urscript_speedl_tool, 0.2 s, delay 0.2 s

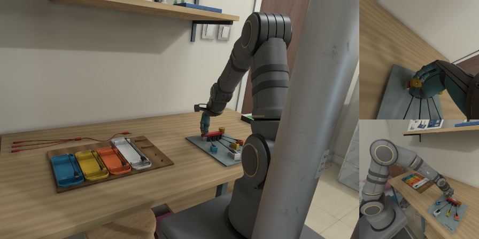R 135 360 899, -1 100 0, -8 0 100, 19, tips 14 23 104, 21 54 106, 6 54 105. Base. Camera 409, 3 33 94, 100 -9 0

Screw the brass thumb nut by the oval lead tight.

speedl(in_tool([0.000, 0.000, -0.002, -0.02, 0.01, 0.88]), a=5)
rq_move(242)
set_thumb([0.000, 0.000, 0.000])
set_index([0.000, 0.000, 0.000])
set_middle([0.000, 0.000, 0.000])
set_base([0.000, 0.000, 0.00])
